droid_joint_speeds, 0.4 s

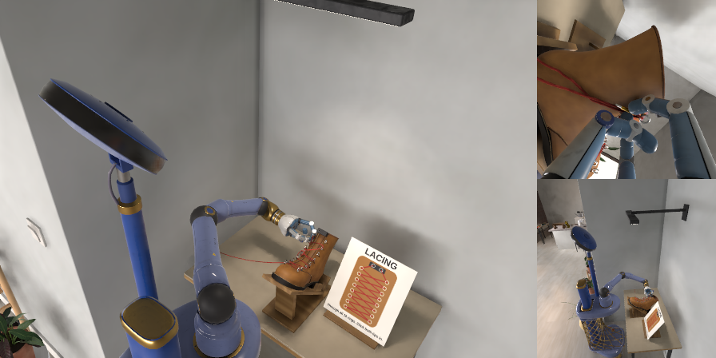R joints -56 81 -61 72 -14 77 113, 576 -2 1018, 1 -99 -17, 0 -17 99, 17, tips 0 27 98, 11 6 133, -9 5 131. Torso joints 583. Base. Camera -517 -618 2174, 65 50 -57, 62 -79 2

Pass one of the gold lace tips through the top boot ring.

[0.00, 0.00, 0.00, 0.00, 0.00, 0.00, 0.00, 0.92, 0.000, 0.000, 0.001, -0.004, -0.001, -0.001, 0.010, -0.005, -0.004, 0.000, 0.000, 0.000, 0.000]
